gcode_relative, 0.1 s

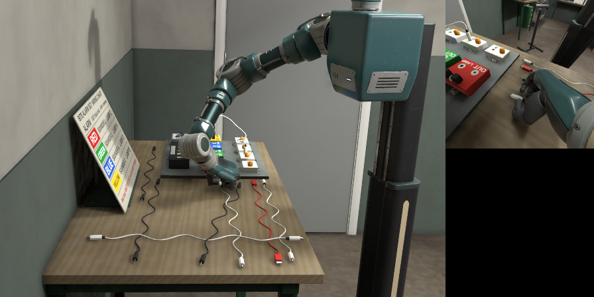R 350 -255 -6, -3 -47 -88, -100 7 0, 9, tips 18 30 106, 18 64 108, 6 44 74, -9 40 66, -22 39 59. Base. Camera 774 1262 591, -26 -92 -29, -97 26 3

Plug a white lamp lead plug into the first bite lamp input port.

G91 G1 X-0.3 Y-0.2 Z-3.4 A0.0 B0.0 C0.0 S9.6
